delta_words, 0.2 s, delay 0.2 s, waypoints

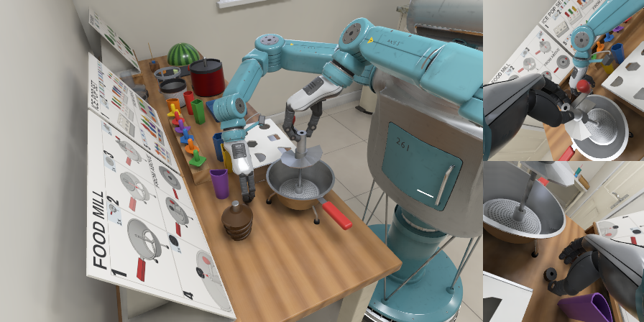R -32 572 588, 0 100 0, 13 0 -99, 52, tips 15 13 124, 24 80 125, 6 80 125. L 111 389 571, 0 100 1, 98 0 21, 13, tips 15 -33 124, 24 -60 125, 6 -61 126. Base. Camera 1404, -5 63 78, 100 8 0

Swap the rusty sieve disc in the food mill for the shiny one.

R right 1 down 34 tipaway 0 close 15t500508500i500492500m500492500 L right 1 down 28 away 1 tipaway 0 close 12t502481494i498510496m500511495 B500500500
